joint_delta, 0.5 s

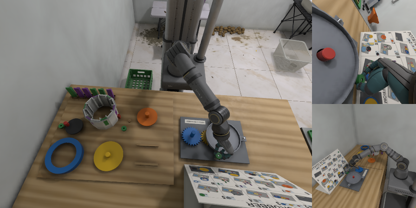R joints 16 51 52 77 -56 32 -8, 631 189 894, 26 -21 -94, 64 77 0, 10, tips 10 24 104, 13 56 104, 5 38 53. Torso joints 480. Base. Camera 830 -87 1621, -53 -4 -85, -8 100 0

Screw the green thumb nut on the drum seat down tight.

R350446334479432550825490t510545470i509457470m500500500
